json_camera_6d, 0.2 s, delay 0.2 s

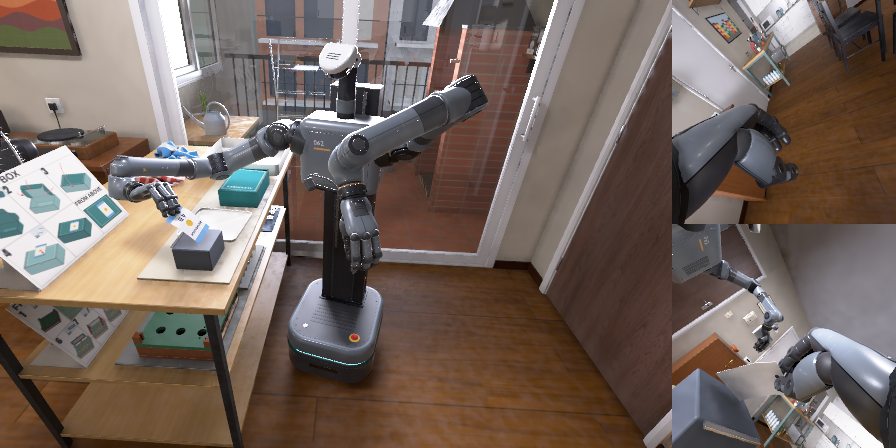R -473 -36 1001, 65 75 -14, 58 -61 -55, 0, tips 17 40 123, 24 53 124, 6 52 125, -12 46 120. L 40 80 768, 0 89 46, -33 -43 84, 30, tips 17 -24 124, 26 -70 125, 6 -70 125, -15 -70 121. Base. Camera 679, 4 -85 -52
{"right": {"position": [-0.473, -0.036, 1.001], "rotation": [0.496, -0.269, 0.826, 0.580, -0.605, -0.545], "gripper": 0.000, "thumb": [0.017, 0.040, 0.123], "index": [0.024, 0.053, 0.124], "middle": [0.006, 0.052, 0.125], "ring": [-0.012, 0.046, 0.120]}, "left": {"position": [0.040, 0.080, 0.768], "rotation": [-0.945, 0.148, -0.290, -0.326, -0.432, 0.841], "gripper": 0.030, "thumb": [0.017, -0.024, 0.124], "index": [0.026, -0.070, 0.125], "middle": [0.006, -0.070, 0.125], "ring": [-0.015, -0.070, 0.121]}, "base": [0.000, 0.000, 0.000]}

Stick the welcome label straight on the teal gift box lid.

{"right": {"position": [-0.410, -0.057, 0.962], "rotation": [0.557, -0.285, 0.780, 0.544, -0.585, -0.602], "gripper": 0.000, "thumb": [0.018, 0.048, 0.120], "index": [0.024, 0.049, 0.122], "middle": [0.006, 0.048, 0.123], "ring": [-0.013, 0.045, 0.121]}, "left": {"position": [0.041, 0.080, 0.768], "rotation": [-0.945, 0.148, -0.291, -0.326, -0.432, 0.841], "gripper": 0.031, "thumb": [0.017, -0.024, 0.124], "index": [0.025, -0.070, 0.125], "middle": [0.006, -0.070, 0.125], "ring": [-0.015, -0.070, 0.121]}, "base": [0.000, 0.000, 0.000]}
